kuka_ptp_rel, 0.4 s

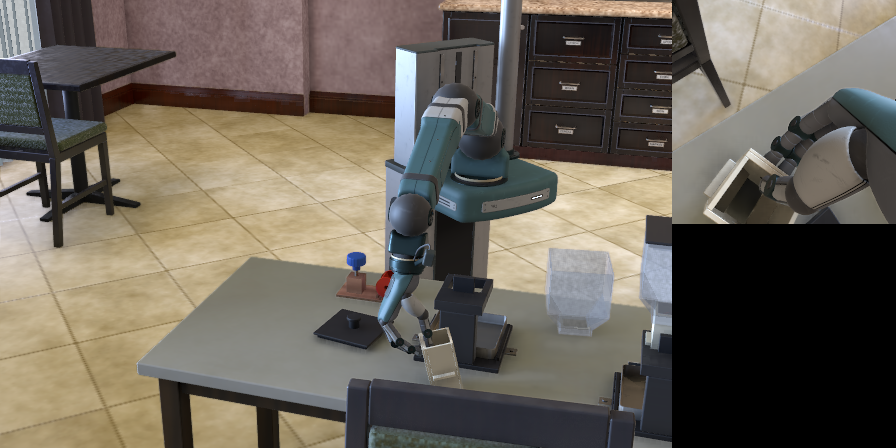R joints 49 59 56 55 73, 539 -502 807, 41 40 -82, -36 -75 -55, 6, tips 16 35 124, 24 55 125, 7 56 125. Torso joints 527. Base. Camera 1693 -1330 1585, -81 46 -36, 50 87 -1

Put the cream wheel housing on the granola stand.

PTP_REL {A1 -0.11, A2 -4.14, A3 1.20, A4 0.91, A5 -4.12}
GRIP(0.0)
